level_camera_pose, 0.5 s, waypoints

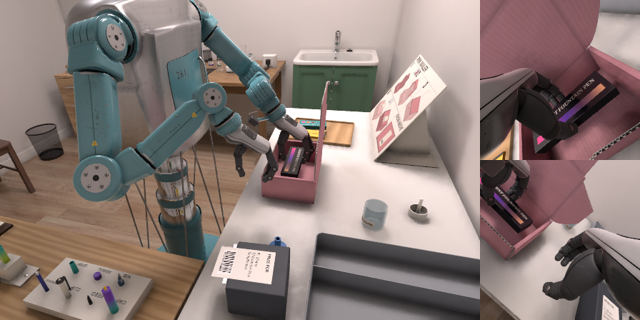R 10 420 648, -7 100 1, 98 7 -19, 44, tips 15 17 124, 21 76 125, 4 76 125. L 139 477 812, 0 100 0, -95 0 32, 43, tips 15 -16 125, 21 -74 125, 4 -74 125. Base. Camera 553, -3 50 86, 100 6 0
R503605412493600501598507481044t500500500i500500500m500500500 L535619453500600500405500532043t500500500i500500500m500500500 B500500500

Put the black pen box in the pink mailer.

R503605412494600501598507481044t500499500 L535632453500600500405500532028t501489498i500507499m500504499
